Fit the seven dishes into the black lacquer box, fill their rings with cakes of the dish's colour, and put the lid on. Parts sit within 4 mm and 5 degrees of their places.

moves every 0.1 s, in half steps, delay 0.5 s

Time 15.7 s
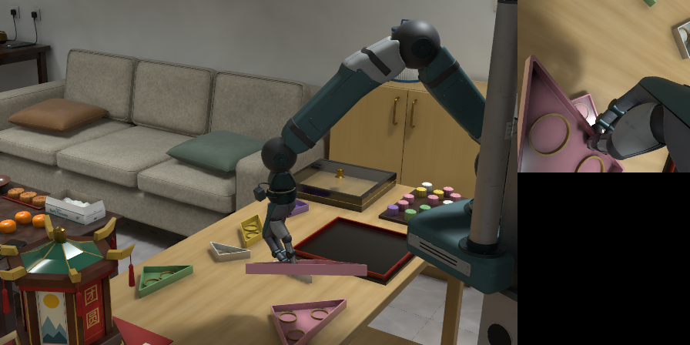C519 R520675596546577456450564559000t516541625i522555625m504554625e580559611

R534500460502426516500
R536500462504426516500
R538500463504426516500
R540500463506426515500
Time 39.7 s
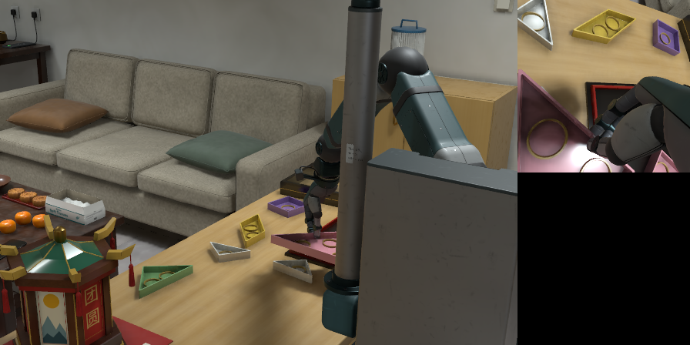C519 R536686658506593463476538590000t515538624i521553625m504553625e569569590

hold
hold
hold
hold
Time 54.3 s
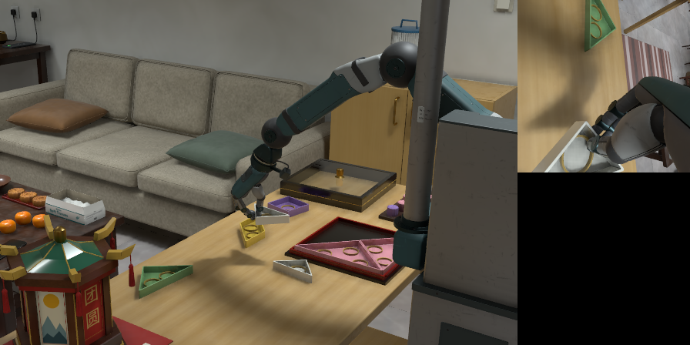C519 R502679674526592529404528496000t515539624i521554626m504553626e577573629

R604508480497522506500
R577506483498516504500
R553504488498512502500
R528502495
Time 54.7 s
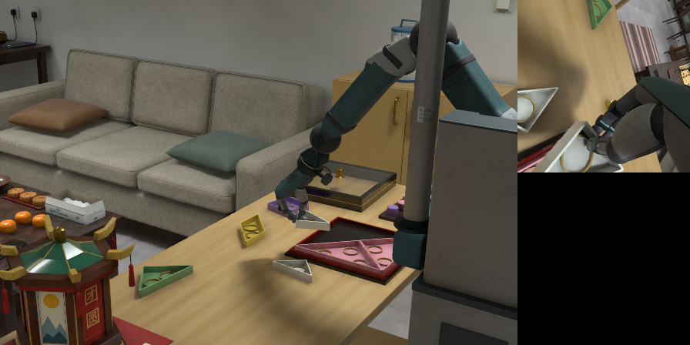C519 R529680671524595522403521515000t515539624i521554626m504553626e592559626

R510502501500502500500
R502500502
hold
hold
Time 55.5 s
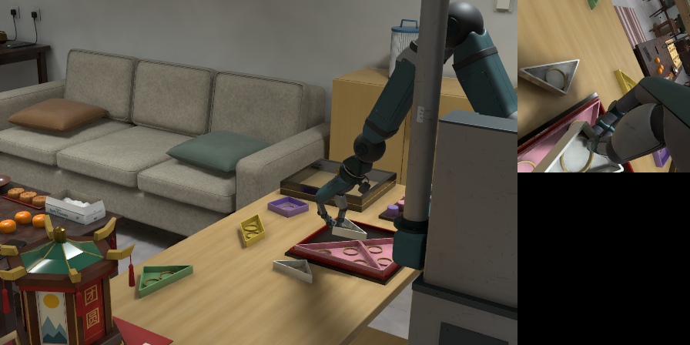C519 R550681667522596517406516530000t515539624i521554626m504553626e604551623

B552500500
B560500500
B565500500
B568500500
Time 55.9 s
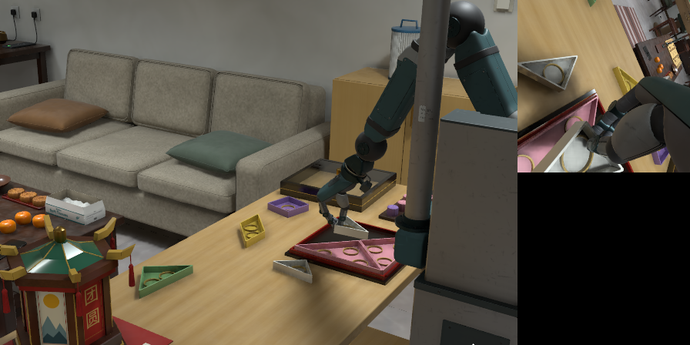C519 R553681670522596517406516530000t515539624i521554626m504553626e605551625

B568500501
B566500501
B562500500
B555500500
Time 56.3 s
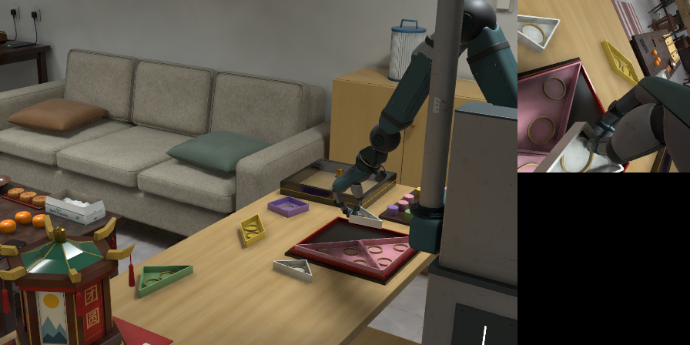C519 R565681689522596517406516530000t515539624i521554626m504553626e616551642

B546500500
B535500500
B523500500
B511500500
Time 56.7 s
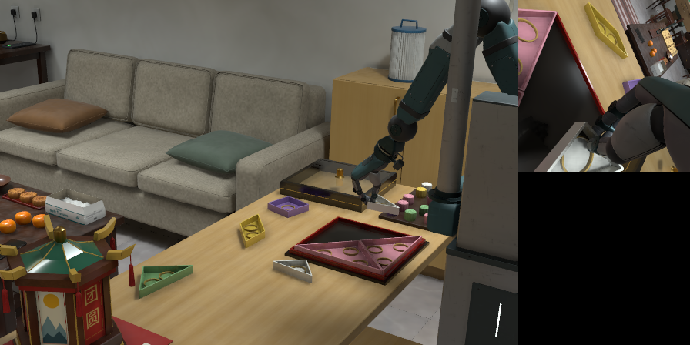C519 R580681712522596517406516530000t515538624i521554626m504553626e632551665

hold
hold
hold
hold
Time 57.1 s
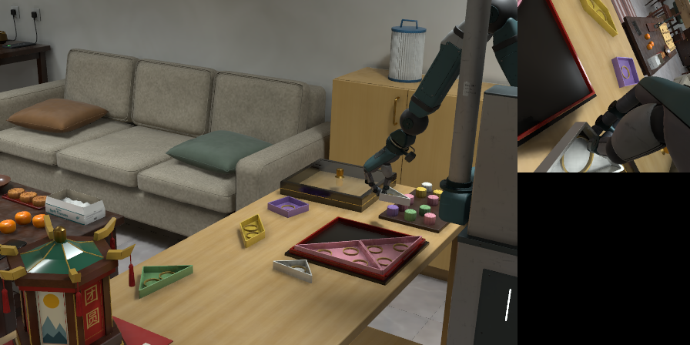C519 R589681727522596516406516530000t515538624i521554626m504553626e642551682

hold
hold
R498498482502490498500
R495498458503480494500
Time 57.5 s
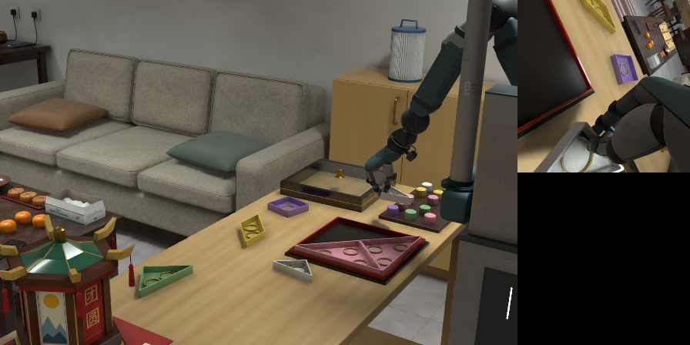C519 R590681728522596517406516530000t515538624i521554626m504553626e644551684

R493494426505464489500
R495496404506452485500
R498506398506448485500
R503522403507450487500
R503546425505462489500
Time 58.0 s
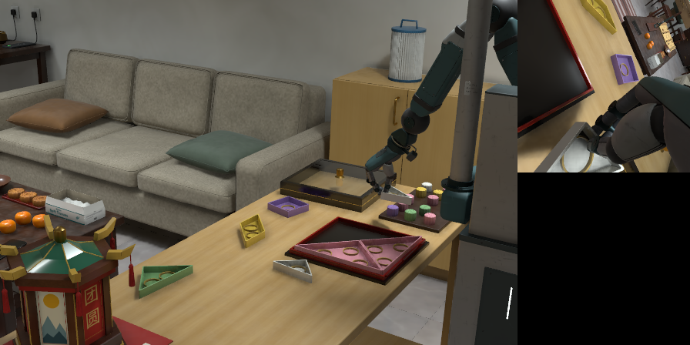C519 R590681727522596517406517528000t515538624i521554626m504553626e644551684

R502564449503474494500
R501566472502486496500
R500552486
R499528494
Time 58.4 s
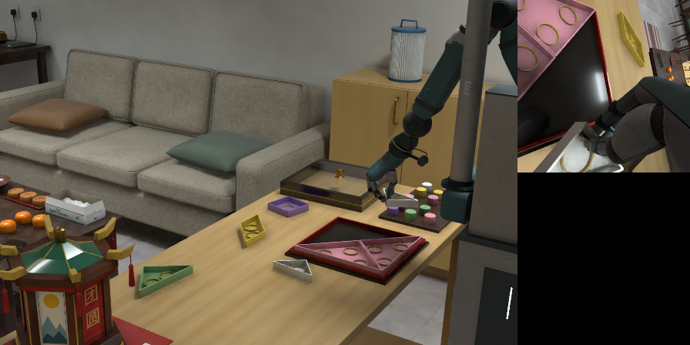C519 R590681710523593529403524500000t515538624i521554626m504553626e644548676

hold
hold
hold
R498504498500502502500
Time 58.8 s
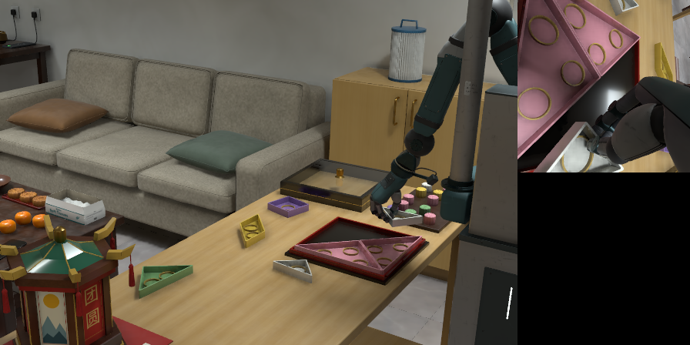C519 R591692700521591536406530481000t515538624i521554626m504553626e635553676

R496510498500504504500
R498518500500504504500
R500522500
R500526500
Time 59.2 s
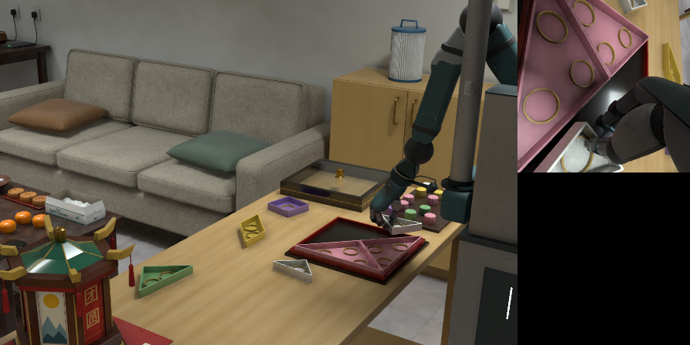C519 R590696699521591536407530480000t515538624i521554626m504553626e632555678

R500524500
R504518500
R506512499
R506506499
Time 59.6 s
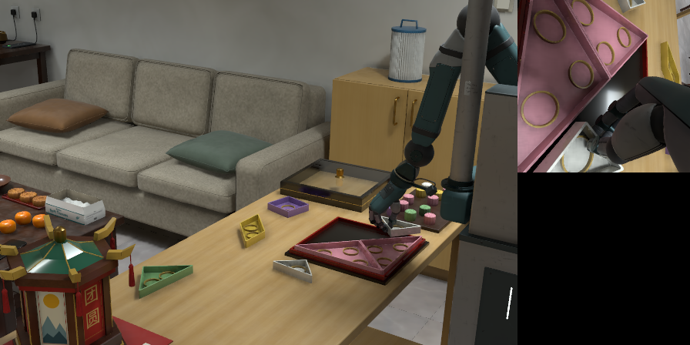C519 R590698699520591536406528482000t515538624i521554626m504553626e630557678

hold
hold
hold
hold
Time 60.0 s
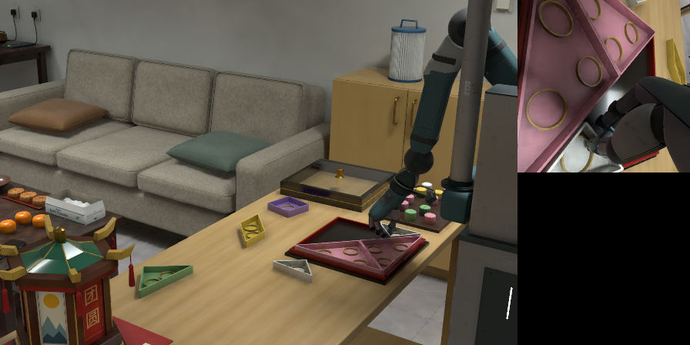C519 R590703699520591536406528482000t515538624i521554626m504553626e626560680

R502500502502498500500
hold
hold
R500500500
hold
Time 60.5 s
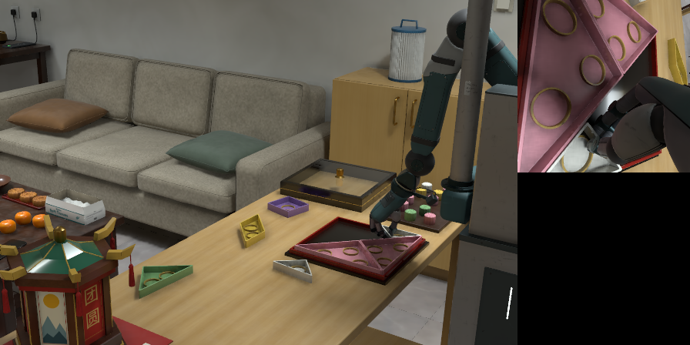C519 R591703699520591536406528482000t515538624i521554626m504553626e626561680

Rt500505498i500496498m501498499
Rt500502500i500499500m500499500
Rt500499500i500501500m500501500
Rt500497500i500503500m499504500
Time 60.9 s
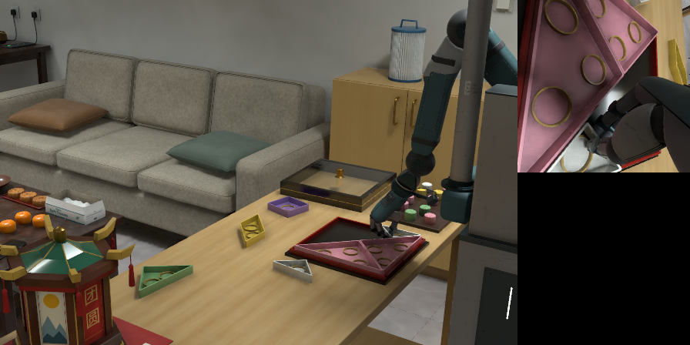C519 R591703699520591537406528482000t515538624i521554626m504553626e626560680

Rt500495500i500505500m500506500
Rt500494500i500508500m500508500
Rt500497500i500506500m501505500
hold
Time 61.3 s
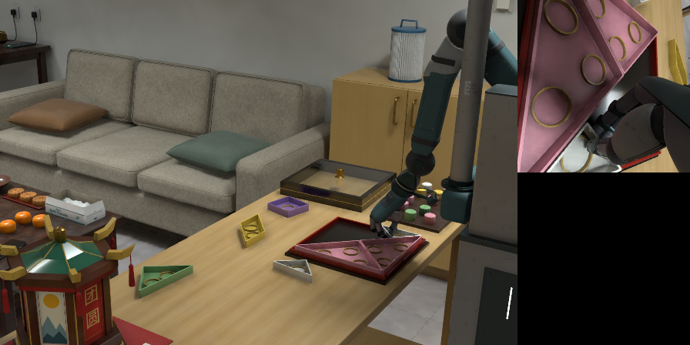C519 R591703699520591537406528482001t515537625i521554626m504553626e626561680

R500498500t501501500i500503500
R500480500
R496458502i500501500
R478438517496508502500i500499500
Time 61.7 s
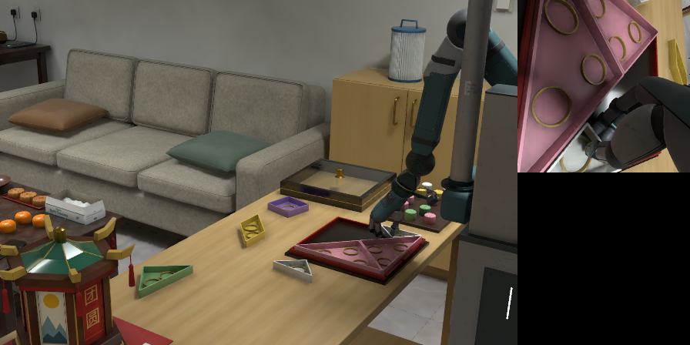C519 R591703699520591537406528482012t515532625i521559625m504560626e626561681

R456434533495518505500
R428442555491530507500
R408456571487538510500
R399470584485544512500
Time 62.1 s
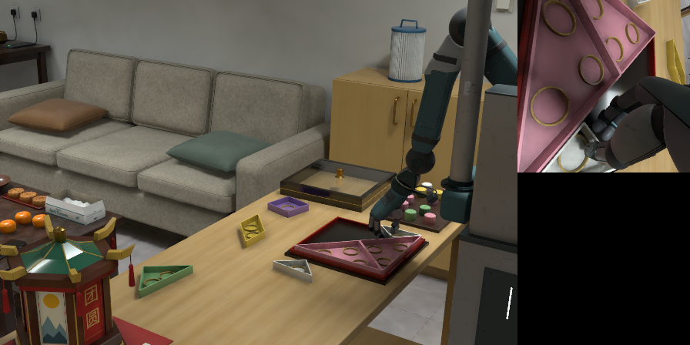C519 R591701699520591537406528482014t515532625i521562625m504561626e627559680

R397480588485544514500
R398488590487542514500
R400494590487542514500
R402498594488542516500
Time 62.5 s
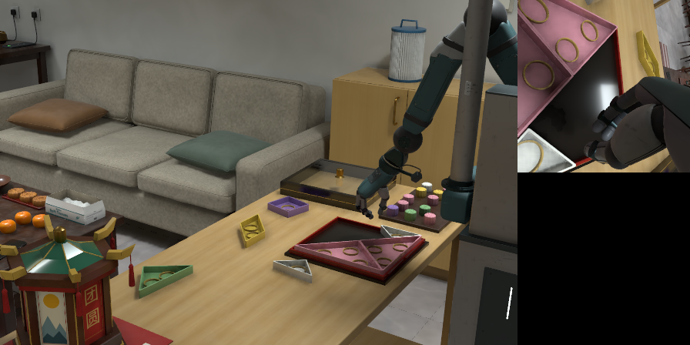C519 R580688707521593529403524495013t515533625i521561625m504561626e634554678

R404500596488542516500
R407504597488542516500
R409508597488540516500
R411512601488540518500
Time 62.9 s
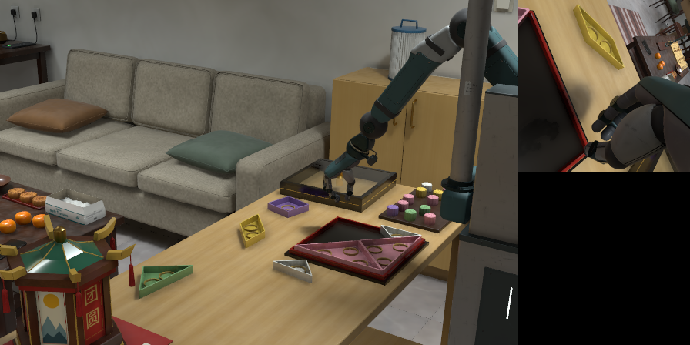C519 R558685724520597512404517523013t515533625i521561625m504561626e628560685

R415516600488540518500
R424524591490536515500
R437532578491530513500
R459540549495518511500
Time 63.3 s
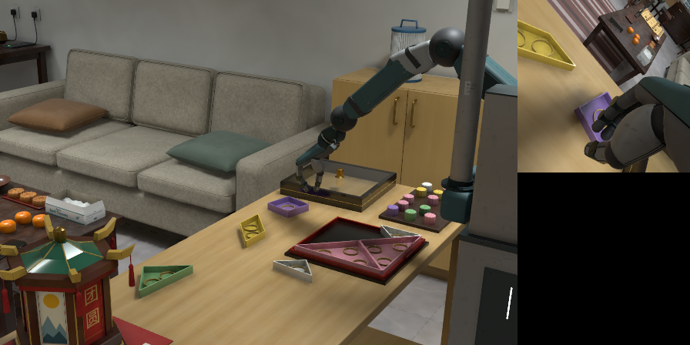C519 R538685742512599497414512549013t515533625i521561625m504561626e619573694

R482540522499508506500
R497526506
hold
hold
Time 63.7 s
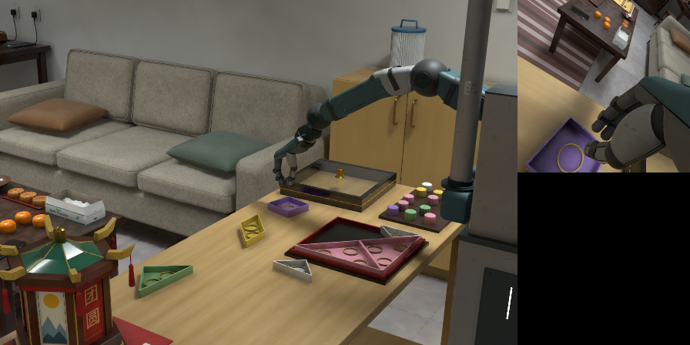C519 R520688761500599486428509569013t515533625i521561625m504561626e611595704

hold
R502522500
R502544500
R502554500
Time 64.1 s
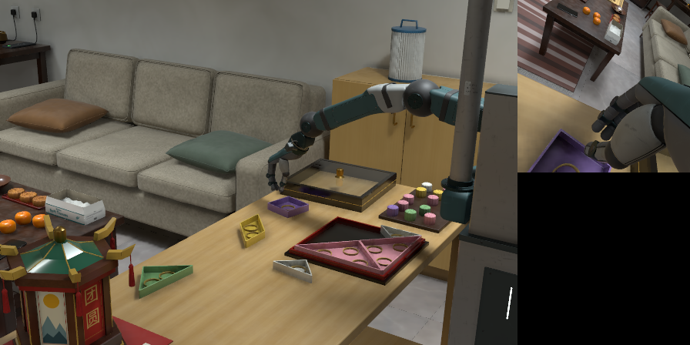C519 R516694765495599485432508573013t515533625i521561625m504561626e608609707

R502546500500500502500
R502528500
hold
R500500500
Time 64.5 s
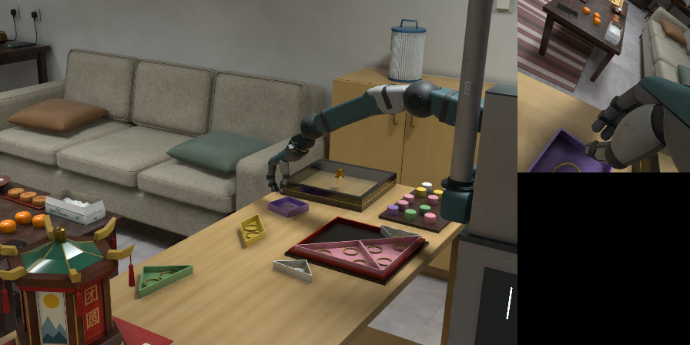C519 R517697765495599485432508573013t515533625i521561625m504561626e608610707

R500500500500500500500
hold
hold
R502498498t500506500i500495500m500494500
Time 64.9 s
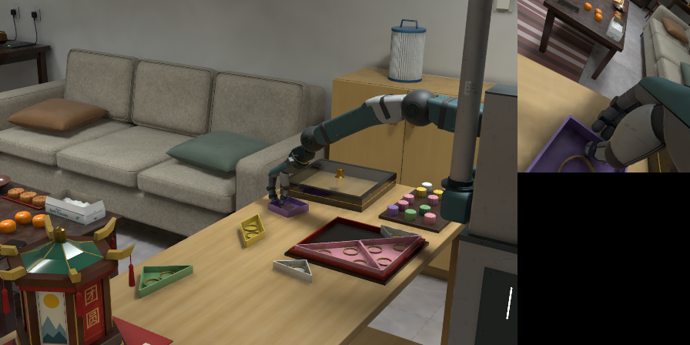C519 R517705766495599485432507573013t515533625i521561625m504561626e608616708

hold
Rt500506500i500495500m500494500
R500500500t500505500i500495500m500494500
R500496500t500505500i500495500
R500482500t500502499m500498499
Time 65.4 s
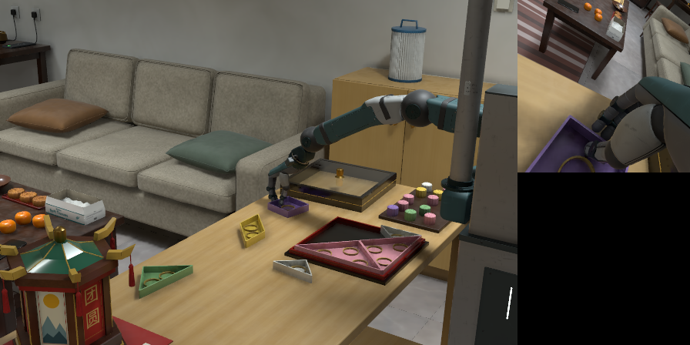C519 R517705766495599485432507573013t515533625i521561625m504561626e608616708

R502460500t500507498i500498499m500498498
R510432501500502500500t501512495i500496497m500497497
R524410501498504500500t501515495i499494497m500495498
R553404502496508498500m500495498
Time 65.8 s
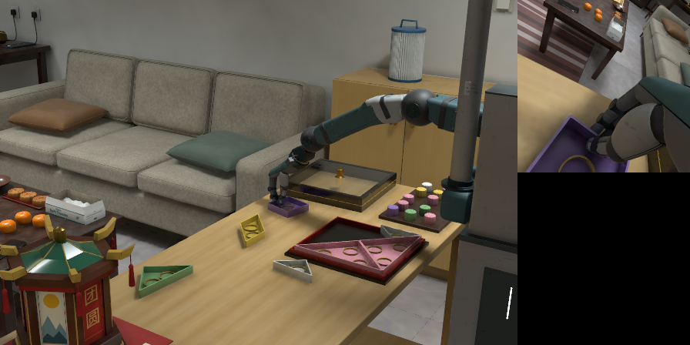C519 R517705765495599485432507573002t515539625i521555626m504555626e608616707

R581412501496510496500
R608434498493514495500
R628456493491518495500t501512495
R640476488489520495500
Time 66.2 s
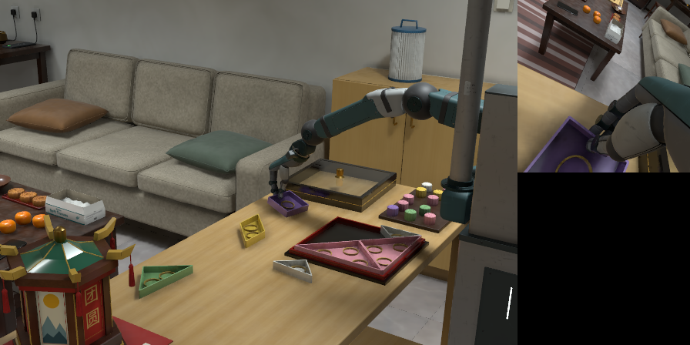C519 R517698765495599485433507573000t515539625i521554625m504554626e608609707

R643490483489520495500
R640502478489520495500
R640508474489522495500
R639510468489522495500
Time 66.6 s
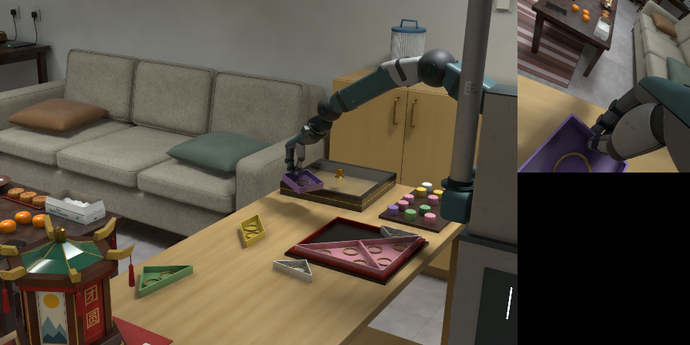C519 R532681766495598483438510578000t515540625i520554625m504554626e617586705

R637510462489522495500
R626510461489520495500
R612508463491518495500
R583506470494514497500
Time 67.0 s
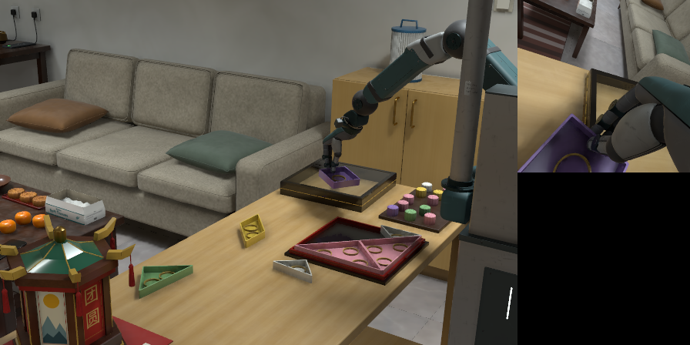C519 R560678762494597478450516585000t515540624i520554625m504553626e631568702

R556506477494510497500
R531504488
hold
hold
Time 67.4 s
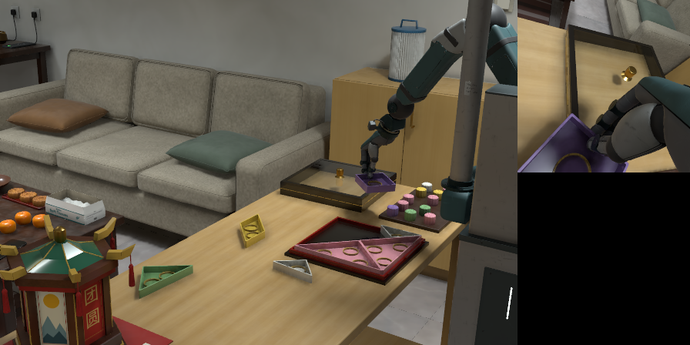C519 R587680755493596473464523591000t515540624i520554625m504553626e643558698

hold
hold
hold
B496500500
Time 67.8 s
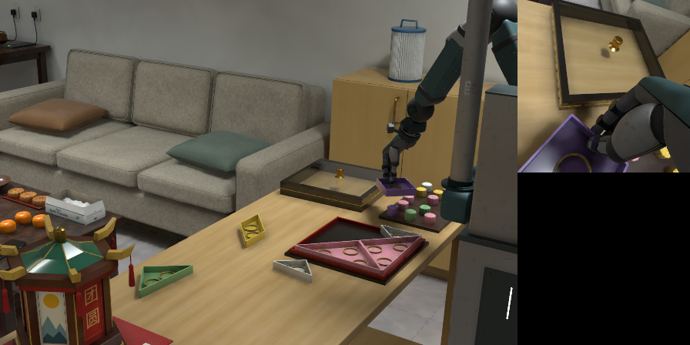C519 R600681750492595470472527592000t515540624i520554625m504553626e648554696

B486500500
B470500500
B455500499
B445500499
B440500499
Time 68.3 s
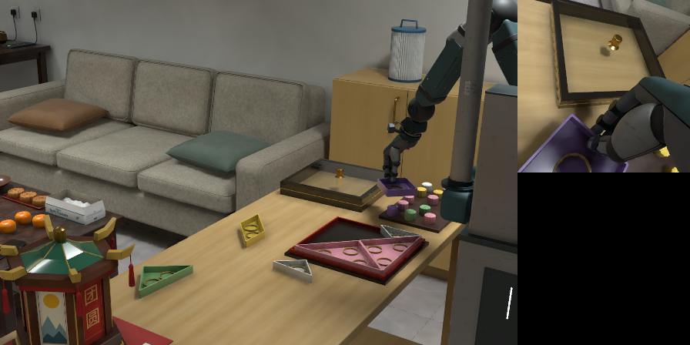C519 R600681750492595470472527592000t515540624i520554625m504553626e648554696

B440500499
B445500498
B454500499
Rt500513496i500493497 B468500499
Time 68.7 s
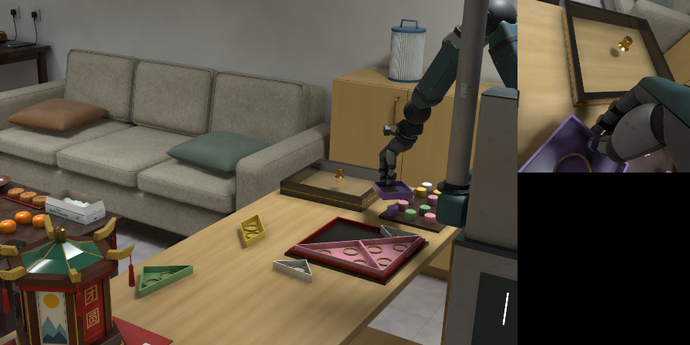C519 R595681741492595470472527592000t515540624i520554625m504553626e643554687

B484500500
hold
hold
hold
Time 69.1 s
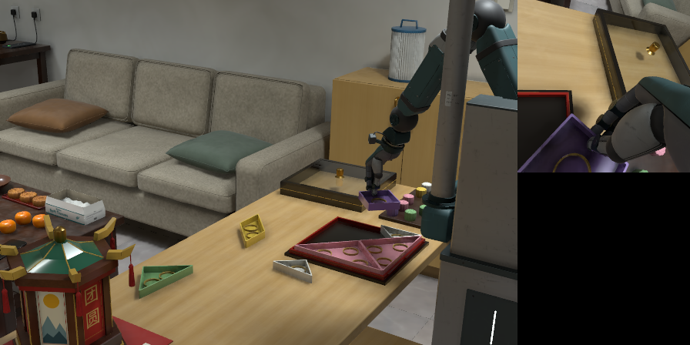C519 R582681721492595470472527592000t515540624i520554625m504553626e630554667

hold
hold
hold
R496510496498498498500
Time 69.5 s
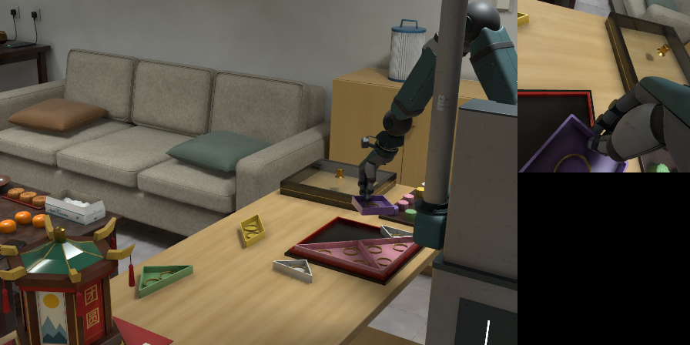C519 R577681714492595470472527592000t515540625i521554625m504553626e625554660

R491526493
R491548493496498498500
R493560495498498498500
R498556496
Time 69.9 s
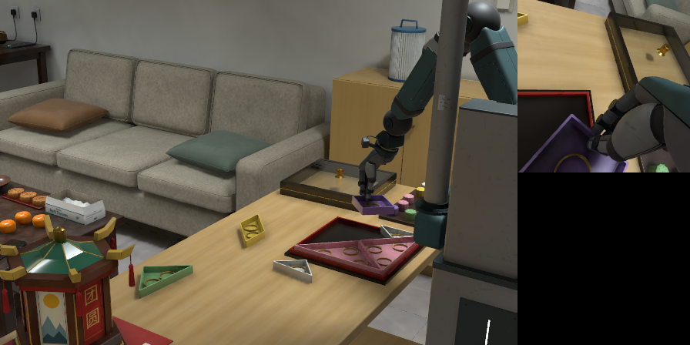C519 R577681714492595470472527592000t515540625i521554625m504553626e625554660

R500542498
R500522498
hold
R500500500
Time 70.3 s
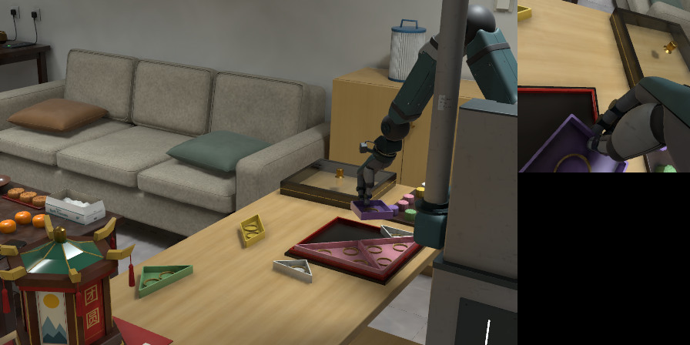C519 R576686713494595468472529591000t515540625i521554625m504553626e622557663

hold
hold
hold
R500504498500502500500
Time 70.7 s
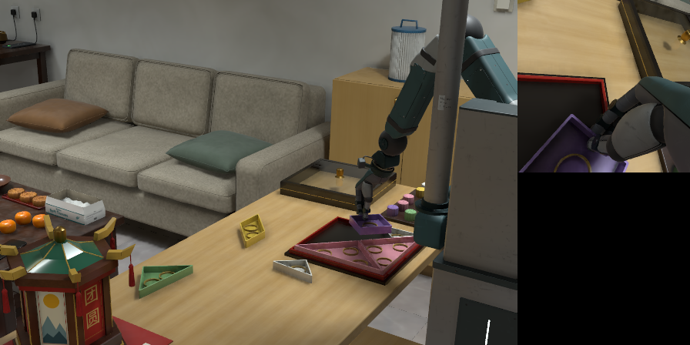C519 R576695713494595468471529591000t515540625i521554625m504554626e618562668

R498510498500504502500
R498516498
R500520498
R500522498
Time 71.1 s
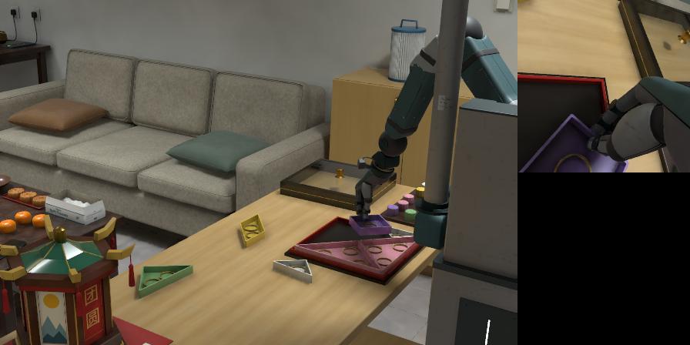C519 R576696713494595468471529591000t515540625i521554625m504554626e618562668

R500522500
R502520500
R504514498
hold
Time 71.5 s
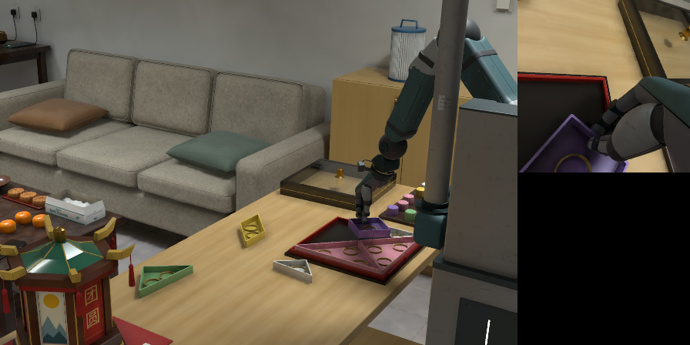C519 R575698713493595468472529592000t515540625i521554625m504554626e617564669

hold
R500500500
hold
hold
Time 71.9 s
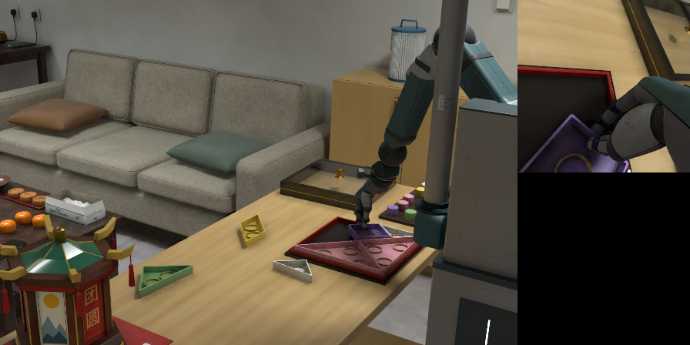C519 R576703713493595468472529592000t515540625i521554625m504554626e616566671

hold
Rt500507498i500497499m500498499
Rt501500500i500499500m500499500
Rt500498500i500502500m500502500
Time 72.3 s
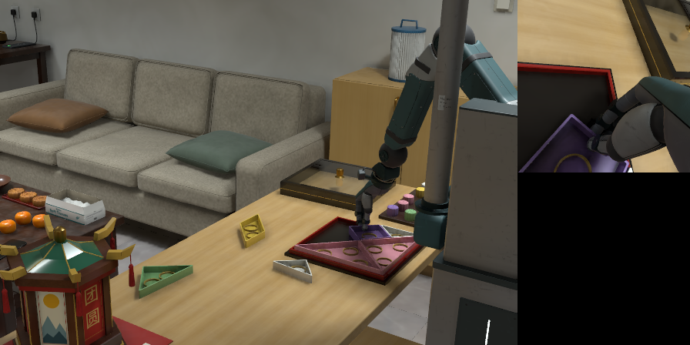C519 R576703712493595468472529592000t515540625i521554625m504553626e615567672

Rt500496500i500504500m500504500
Rt500494499i500507499m500508499
Ri500506500
Ri500503501m500504500
Rt500499500i500500501
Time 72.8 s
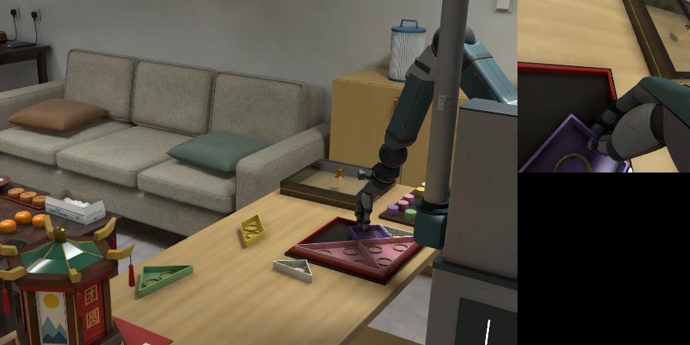C519 R576703712493595468472529592000t515539625i521555625m504554626e615567672

R500490500i500499500
R500470500m501499500
R495442505500498500500
R485416512502492498500
